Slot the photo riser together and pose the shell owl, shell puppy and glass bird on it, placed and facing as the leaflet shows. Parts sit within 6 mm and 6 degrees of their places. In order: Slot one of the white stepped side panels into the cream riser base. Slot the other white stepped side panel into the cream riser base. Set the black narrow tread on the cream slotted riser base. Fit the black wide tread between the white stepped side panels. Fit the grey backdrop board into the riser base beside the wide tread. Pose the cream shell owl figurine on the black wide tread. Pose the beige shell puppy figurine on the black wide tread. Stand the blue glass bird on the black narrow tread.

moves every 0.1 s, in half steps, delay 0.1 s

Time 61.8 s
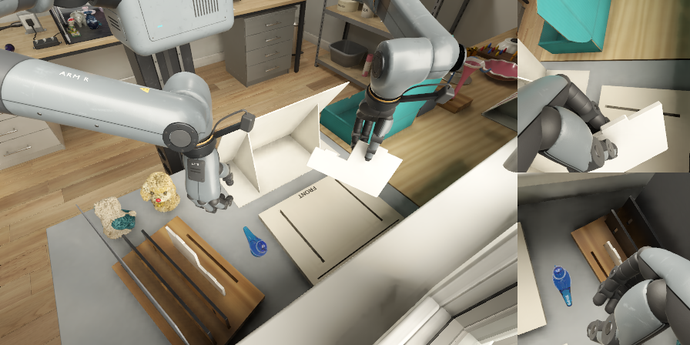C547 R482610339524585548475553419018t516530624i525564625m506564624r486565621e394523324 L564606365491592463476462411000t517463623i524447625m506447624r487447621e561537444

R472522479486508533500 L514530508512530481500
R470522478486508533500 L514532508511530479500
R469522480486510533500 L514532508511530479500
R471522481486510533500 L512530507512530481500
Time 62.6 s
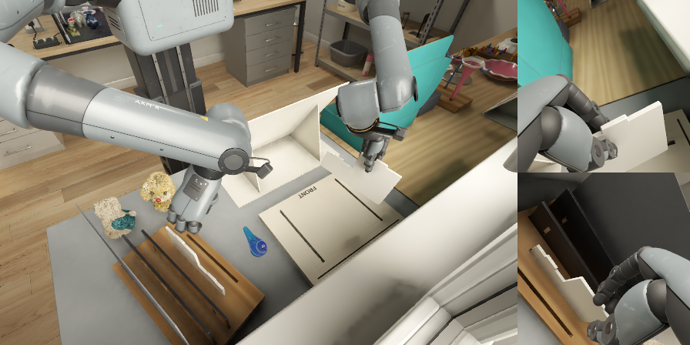C547 R467621328481594530443514419018t516530624i525564625m506564624r486565621e415528322 L571621369508598482429493430000t517463623i524447625m506447624r487447621e559537438

R475522482492510527500 L510530507511524485500
R477520483493510525500 L508528506508522486500
R480518487495508522500 L506526507507518488500
R483518488496506518500 L504528506506514492500
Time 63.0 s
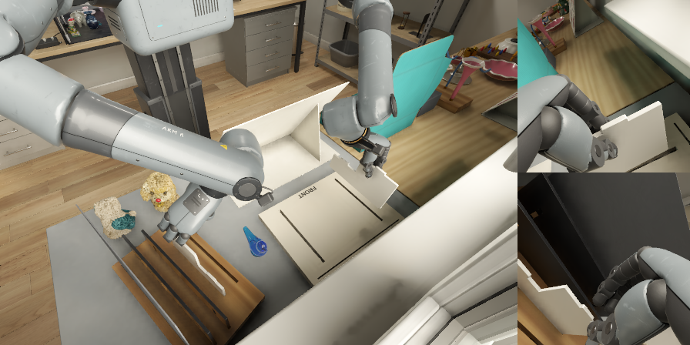C547 R462625325467590528436500423018t516530624i525564625m506564624r486565621e420532323 L573627370515598487419505442000t517463623i524447625m506447624r487447621e558538437

R489520491496506514500 L503528503502508495500
R493520495499504508500 L501526503
R496512498 L500516500
hold
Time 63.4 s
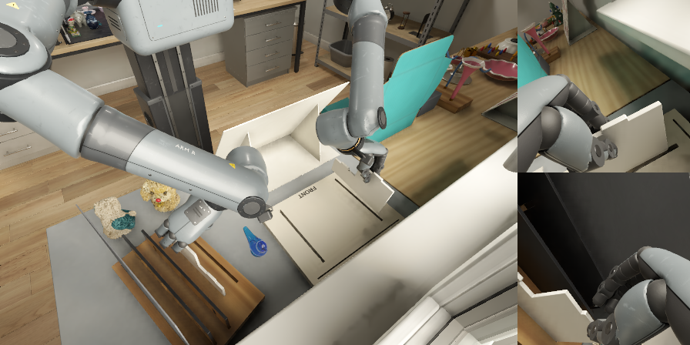C547 R459629323460587528433493426018t516530624i525564625m506564624r486565621e425536324 L574634371518598488416509446000t517463623i524447625m506447624r487447621e556541435

hold
hold
hold
R500500500 L502504501501500498500
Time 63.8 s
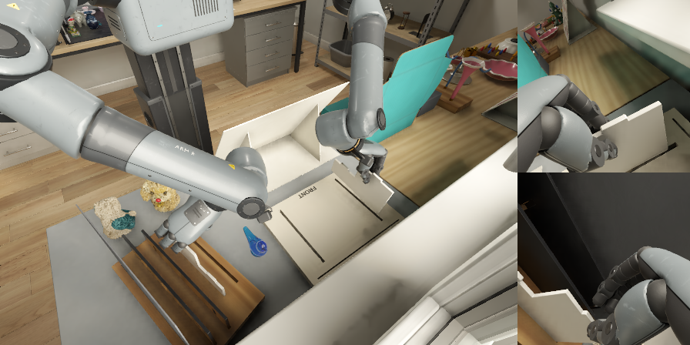C547 R459629323460587528434493426018t516530624i525564625m506564624r486565621e424536324 L574633371518598488416509446000t517463623i524447625m506447624r487447621e556541435

L503510503499500497500
L502512505499500497500
L503512503500500496500r500505498
L502512501
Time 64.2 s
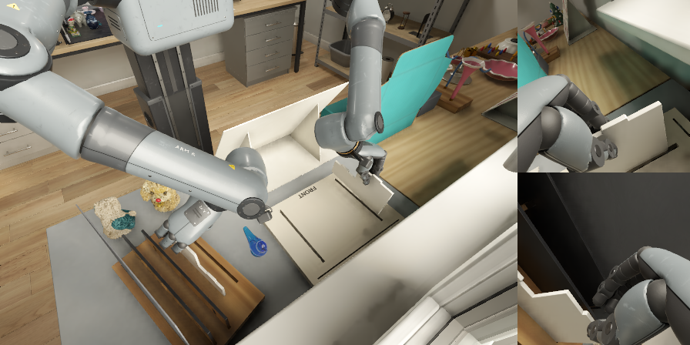C547 R459629323460587528434493426018t516530624i525564625m506564624r486565621e424536324 L575636371520597488416510446000t517463623i524447625m506447624r487447621e556542435

L502510496
L503506493
L504504491
L504504491499502502500
